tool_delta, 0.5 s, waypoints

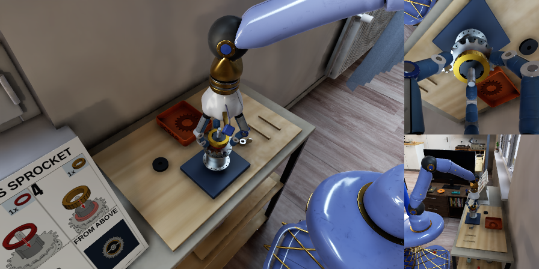R 51 487 429, 0 100 0, -90 0 44, 58, tips 0 -37 147, 32 18 147, -32 19 146. Camera 635, 2 75 66, 100 -2 0

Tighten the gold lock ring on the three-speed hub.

R500500500500501376501t500500500m499501500
